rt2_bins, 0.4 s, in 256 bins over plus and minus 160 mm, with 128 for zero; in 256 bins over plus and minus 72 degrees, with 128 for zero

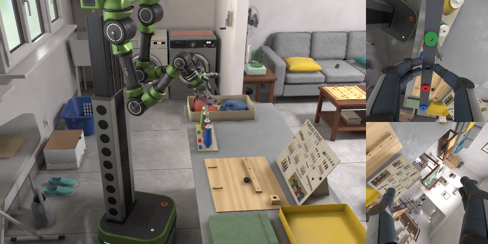R 541 -170 1292, 62 61 -49, -20 73 65, 126, tips 0 -75 146, 12 74 147, -12 74 147. L 401 183 1095, 5 -15 -99, 88 47 -3, 19, tips 0 20 145, 12 -16 145, -12 -16 145. Base. Camera 782 -1794 1932, -22 87 -45, 97 24 0

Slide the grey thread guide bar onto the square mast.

0 128 128 128 128 128 128 0 128 128 128 128 128 128 128 128 128 128 127 127 139 131 112 247 128 128 128 128 128 128 128 128 128 128 128 128
